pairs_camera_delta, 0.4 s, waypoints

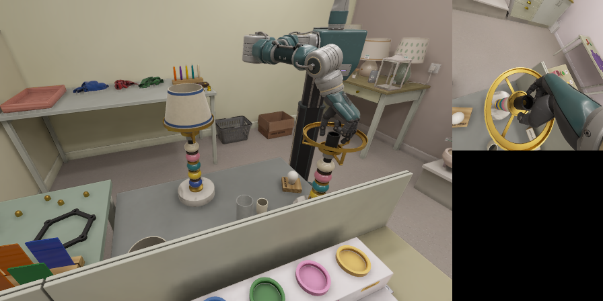R 326 -44 669, -13 80 59, 84 40 -36, 30, tips 14 15 125, 15 78 125, 6 44 74, -10 40 66, -21 39 60. Base. Camera 659, -1 -86 -52

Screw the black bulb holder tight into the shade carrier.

position x=+0 y=+1 z=-1 rotation rx=-0.6 ry=-21.1 rz=-12.9 grip=-26 thumb thumb_x=+0 thumb_y=+11 thumb_z=+0 index index_x=+0 index_y=-11 index_z=+0 middle middle_x=+0 middle_y=+0 middle_z=+0 ring ring_x=+0 ring_y=+1 ring_z=+0 little little_x=+0 little_y=+0 little_z=+0 | base forward=+0 left=-1 turn_left=+0.0
